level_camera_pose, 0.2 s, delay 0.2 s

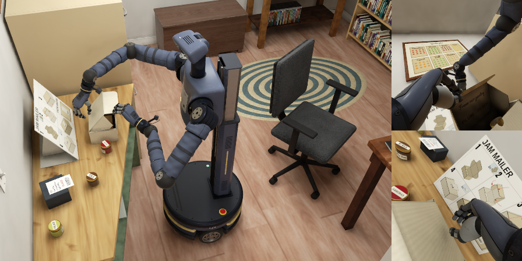R -577 1377 1545, 10 99 9, -73 14 -67, 18, tips 15 30 124, 21 63 126, 4 63 125, -13 64 122, -28 66 110. L -395 1319 1521, -85 27 44, 21 96 -18, 0, tips 15 -36 125, 21 -50 126, 5 -52 125, -13 -49 122, -28 -50 109. Base. Camera 1513, 1 69 72, 100 -1 0
R356844636510599509427514433018t500500500i500500500m500500500r500500500l500500500 L401830630415527544521596482000t500500500i500500500m500500500r500500500l500500500 B500500500

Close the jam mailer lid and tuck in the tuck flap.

R356847636510599510427514433018i500501500m500500501 L402830630414527544521596482000t500502500i500498500m500498500r500498500l500498500
